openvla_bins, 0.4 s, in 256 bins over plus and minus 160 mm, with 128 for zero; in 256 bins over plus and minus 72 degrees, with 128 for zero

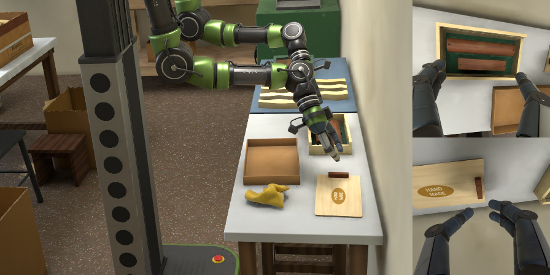R 359 42 1627, 53 80 29, 19 -44 87, 25, tips 0 -22 145, 12 21 146, -12 21 146. L 352 -101 1866, 37 90 22, -17 30 -94, 121, tips 0 70 146, 12 -69 147, -12 -69 147. Base. Camera 826, -7 -91 -42

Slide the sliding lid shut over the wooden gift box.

128 128 128 128 128 128 53 128 128 128 128 128 128 128 128 128 128 128 128 128 129 127 246 128 128 128 128 128 128 128 128 128 128 128 128
